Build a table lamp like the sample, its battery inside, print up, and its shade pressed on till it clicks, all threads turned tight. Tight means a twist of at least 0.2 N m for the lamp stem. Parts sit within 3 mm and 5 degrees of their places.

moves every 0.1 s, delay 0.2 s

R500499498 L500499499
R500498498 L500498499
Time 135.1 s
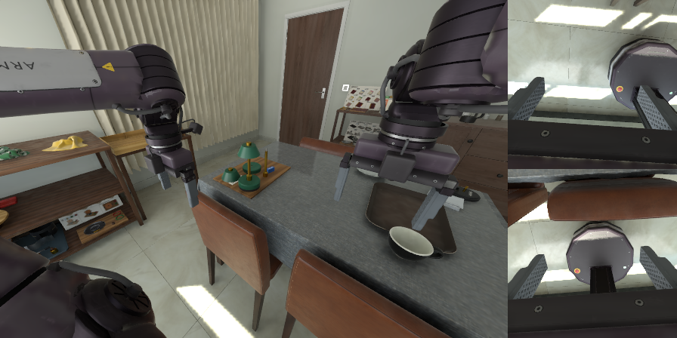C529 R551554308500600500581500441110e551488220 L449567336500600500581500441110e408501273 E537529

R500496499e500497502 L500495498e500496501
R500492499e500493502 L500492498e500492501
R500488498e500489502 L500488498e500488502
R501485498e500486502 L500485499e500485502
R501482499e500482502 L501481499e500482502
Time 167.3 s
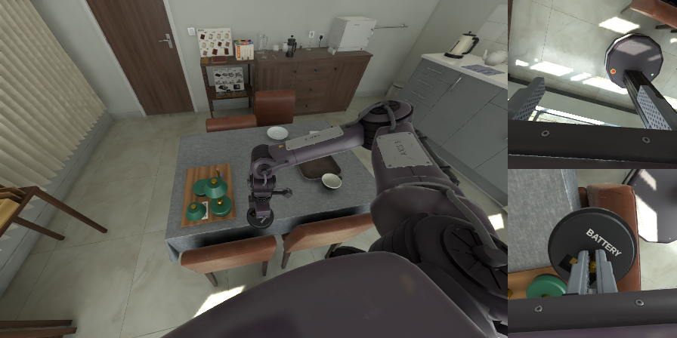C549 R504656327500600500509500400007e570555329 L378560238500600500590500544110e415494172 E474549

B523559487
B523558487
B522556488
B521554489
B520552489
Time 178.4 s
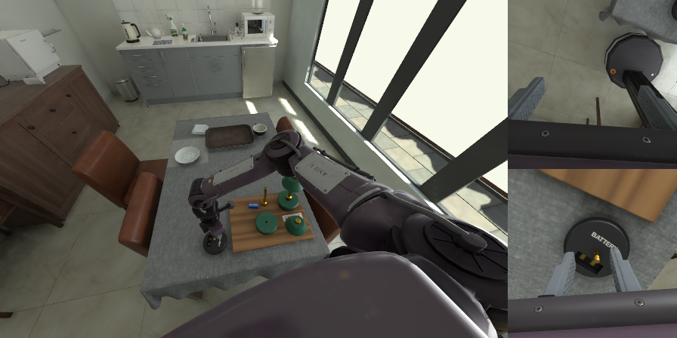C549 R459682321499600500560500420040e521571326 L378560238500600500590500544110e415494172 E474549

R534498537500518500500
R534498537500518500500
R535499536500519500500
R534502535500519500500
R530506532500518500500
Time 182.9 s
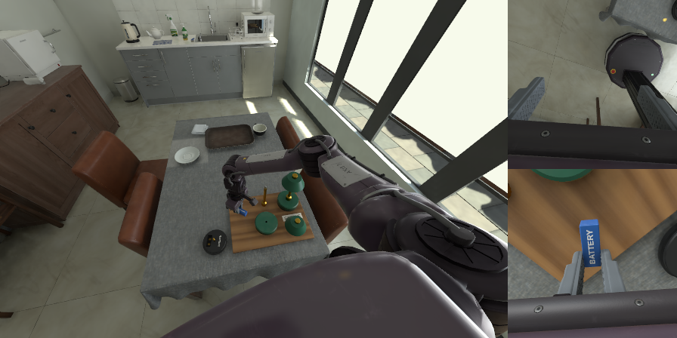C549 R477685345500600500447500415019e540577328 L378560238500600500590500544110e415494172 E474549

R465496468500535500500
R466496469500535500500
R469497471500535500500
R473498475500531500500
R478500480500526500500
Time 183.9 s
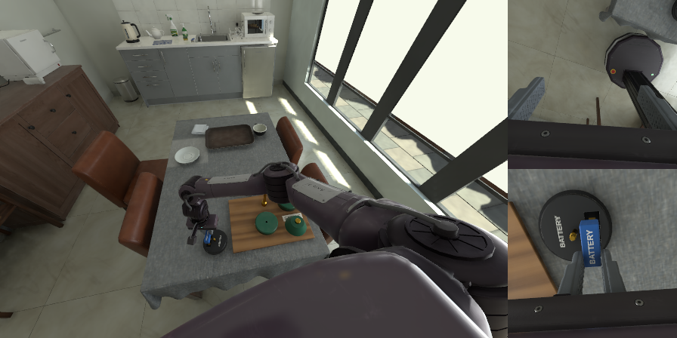C549 R447685319500600500400500502019e517589316 L378560238500600500590500544110e415494172 E474549

R502499500500500500500
R501501500
R501508499
R501515498
R501516499
R501514500
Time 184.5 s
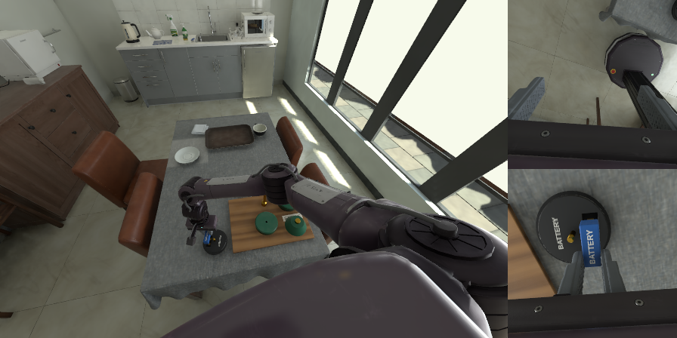C549 R447688319500600500400500503019e515591314 L378560238500600500590500544110e415494172 E474549

R501512500
R501509499
R502507499
R502507500
hold
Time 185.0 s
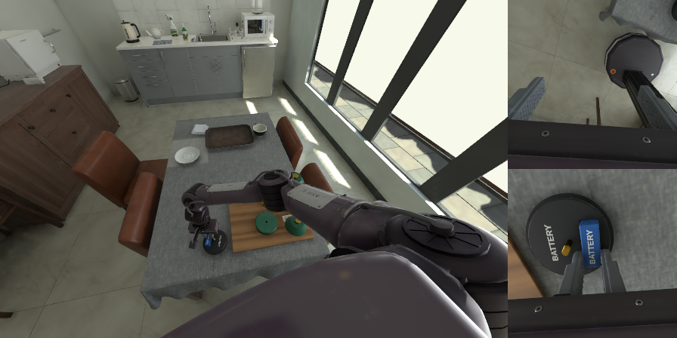C549 R447695319500600500400500502019e513593312 L378560238500600500590500544110e415494172 E474549

hold
hold
R502500499500500500510
R502500499500500500509
hold
hold
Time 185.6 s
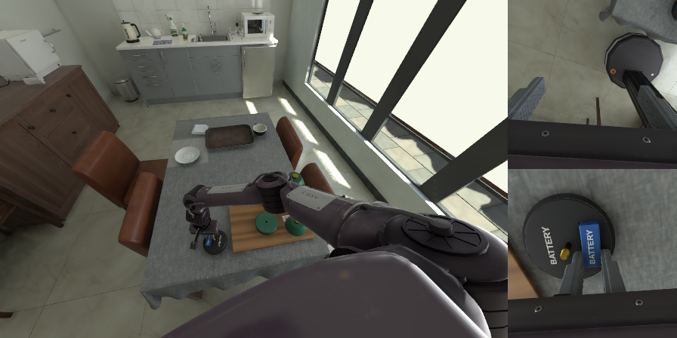C549 R447696319500600500400500503019e513593311 L378560238500600500590500544110e415494172 E474549

R501499500
hold
R501492499
R501481499
R507471502500498500540
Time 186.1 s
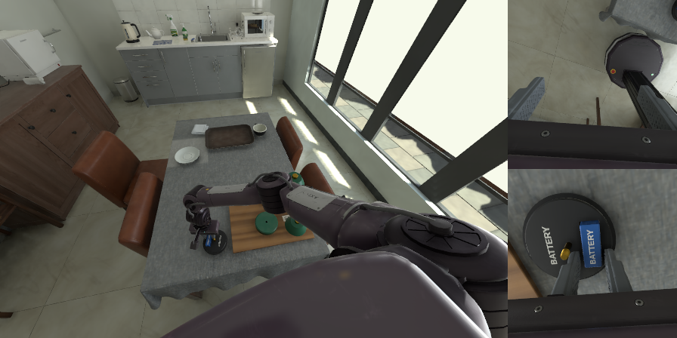C549 R447696319500600500400500503028e513593311 L378560238500600500590500544110e415494172 E474549

R518466506500495500540
R532472510500491500540
R544486514500488500540
R551497517500486500540
R552500517499485500540
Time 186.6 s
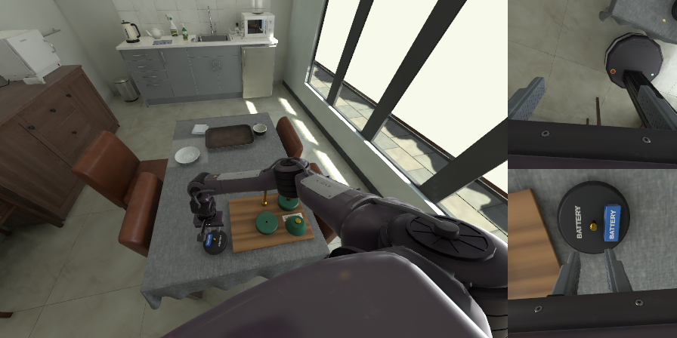C549 R457682322500600500400500492033e524588320 L378560238500600500590500544110e415494172 E474549

R552500517499484500540
R552500517500484500540
R552500516500485500526
R552501516500484500500e540484502
R549504516500484500500
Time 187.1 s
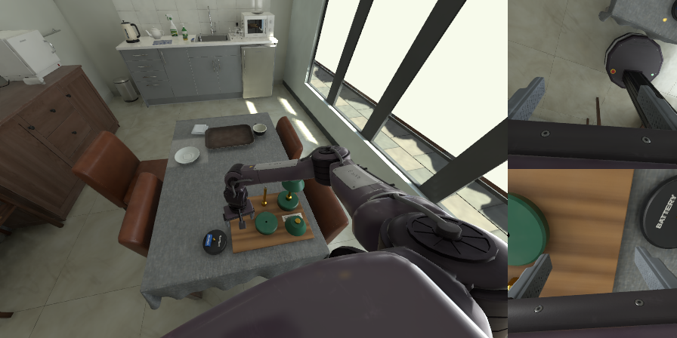C549 R487682333500600500408500461110e555582326 L378560238500600500590500544110e415494172 E474549

R543508515500486500500
R534512511500489500500
R522513507500492500500
R512510503500495500500
R505504501
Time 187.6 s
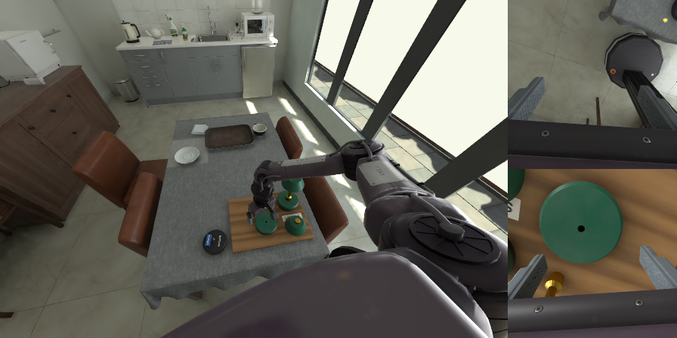C549 R506686340500600500419500441110e568578325 L378560238500600500590500544110e414494172 E474549

hold
hold
hold
R500507499
R499514498
R499516498
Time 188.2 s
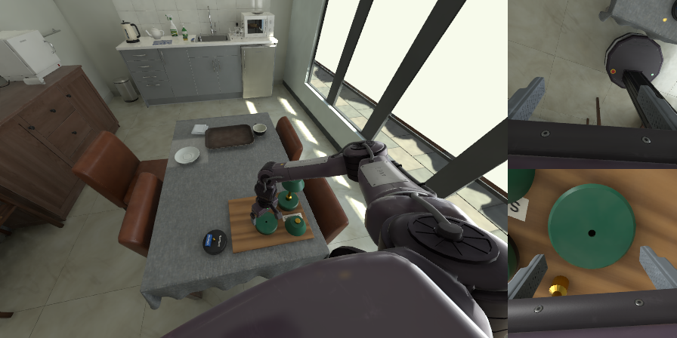C549 R509689340500600500421500439110e569579324 L378560238500600500590500544110e414494172 E474549

R500514499
R501513499
R501511500
R501507500
hold
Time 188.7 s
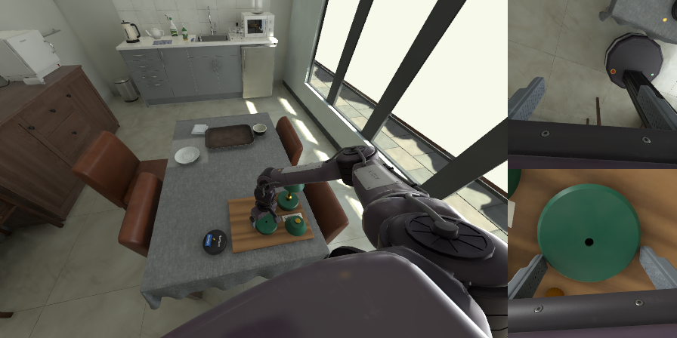C549 R508697340500600500421500439110e566583324 L378560238500600500590500544110e415494172 E474549

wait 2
R501499499500500500460
R501499499500500500460
R501499499501500500460
hold
R500500500500500500460
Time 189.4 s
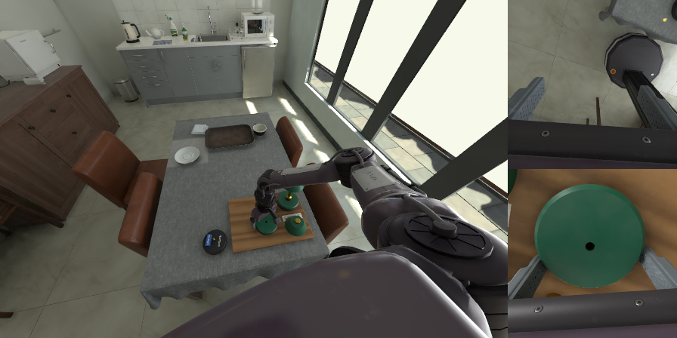C549 R508698340500600500421500439107e565583324 L378560238500600500590500544110e414494172 E474549

R500500500500500500490
R500494500500500500490
R500484499500500500490
R491478496500498500500
R477478489500494500500
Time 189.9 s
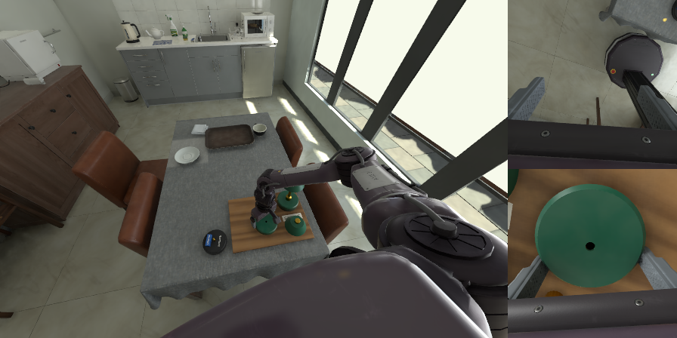C549 R508695340500600500421500439105e566582324 L378560238500600500590500544110e414494172 E474549

R464482484500491500500
R457488481500490500500
R455493481500489500500
R455494481500489500500
R456494481500489500500
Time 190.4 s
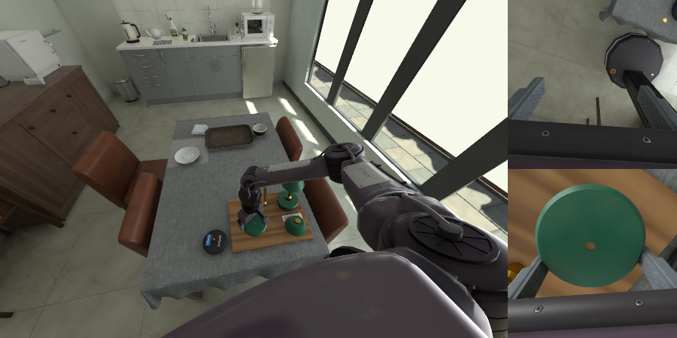C549 R489687332500600500432500427105e554582326 L378560238500600500590500544110e415494172 E474549

R456494481500489500500
R456494480500489500500
R456494480500489500500
R459495482500489500500
R464498484500490500500
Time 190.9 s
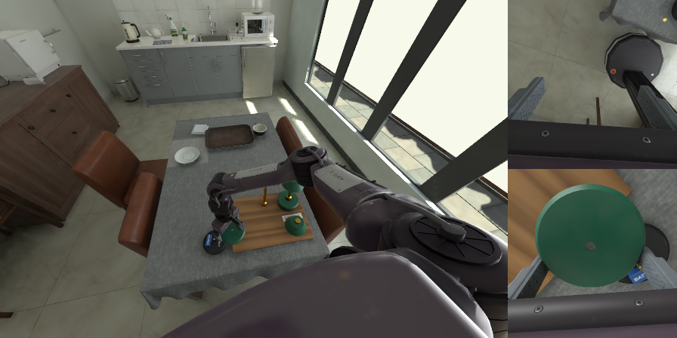C549 R467685323500600500447500415105e536584325 L378560238500600500590500544110e415494172 E474549

R472501487500492500500
R481504491500495501500
R490504495500497501500
R498502498
hold
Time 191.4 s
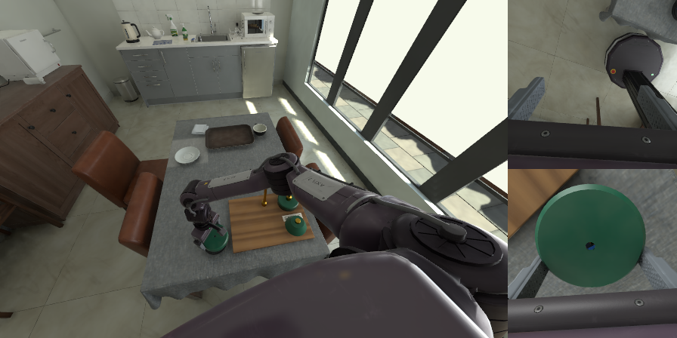C549 R450686316500600500460500408105e517585319 L378560238500600500590500544110e415494172 E474549

hold
hold
R497504502
R494510503
R496515502
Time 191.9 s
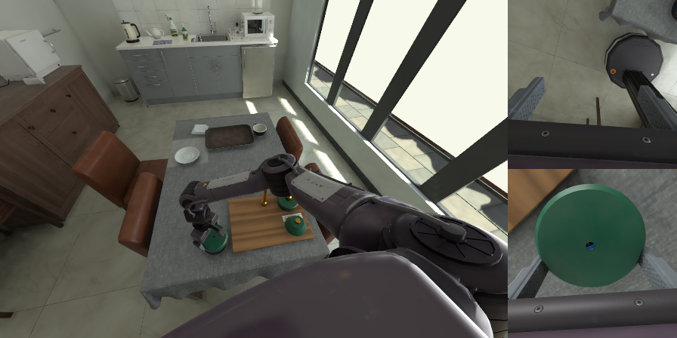C549 R450686316500600500461500408105e517585319 L378560238500600500590500544110e415494172 E474549

R499516501501500500500
R502515500
R502512499
R501510500
R501508499
